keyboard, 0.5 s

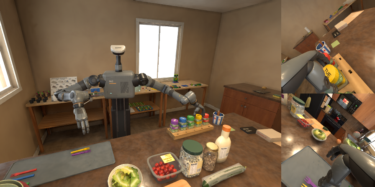R -354 498 762, 1 100 -1, 47 -1 -88, 70, tips 17 3 124, 27 90 125, 6 90 125, -13 40 67. L 526 570 1090, 0 100 -1, -94 0 -34, 71, tips 17 -3 124, 28 -91 125, 6 -90 125, -13 -40 66. Base. Camera 701, 0 32 95, 100 -1 0

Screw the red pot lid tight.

L> r1 x16 thumb -1 -8 0 index -1 11 -1 middle 0 10 1
